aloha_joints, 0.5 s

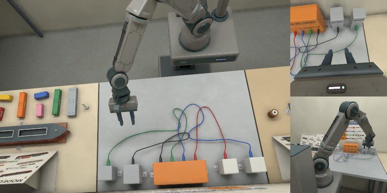R joints 67 26 27 106 28 29 111, 521 -342 173, 57 2 -82, 2 -100 -1, 40. Torso joints 530. Base. Camera 770 -170 1155, -34 -9 -94, 3 99 -10
[1.169, 0.456, 0.464, 1.848, 0.492, 0.506, 1.942, 0.36, 0.530, 0.000, 0.000, 0.000]

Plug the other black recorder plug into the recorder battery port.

done
